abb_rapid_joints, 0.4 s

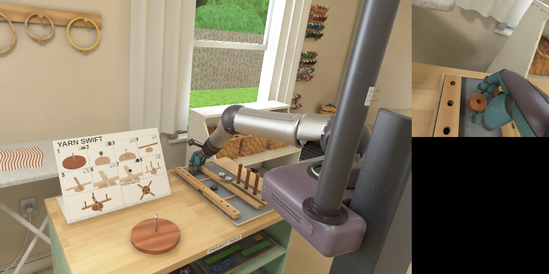R joints -21 98 -47 43 -79 -24 147, 789 90 811, 5 25 -97, 98 -18 0, 27, tips 15 24 124, 24 67 125, 6 66 125, -10 40 65, -21 39 58. Torso joints 839. Camera -418 611 1479, 85 -40 -35, -40 -91 9
MoveAbsJ [-20.7,98.0,-46.9,42.7,-78.8,-24.2,146.5], vmax, fine, tool0;
g_MoveTo 27.4;
Set_thumb [15.3,24.4,124.1];
Set_index [23.8,67.1,125.3];
Set_middle [5.9,66.5,124.7];
Set_ring [-9.6,40.3,64.7];
Set_little [-21.1,39.0,58.3];
Set_torso [839.4];

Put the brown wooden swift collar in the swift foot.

MoveAbsJ [-22.2,94.5,-46.7,47.1,-78.3,-25.4,144.9], vmax, fine, tool0;
g_MoveTo 11.8;
Set_thumb [17.4,45.4,118.9];
Set_index [22.8,55.1,122.3];
Set_middle [6.0,58.1,121.7];
Set_ring [-9.6,40.2,60.4];
Set_little [-20.0,40.0,55.1];
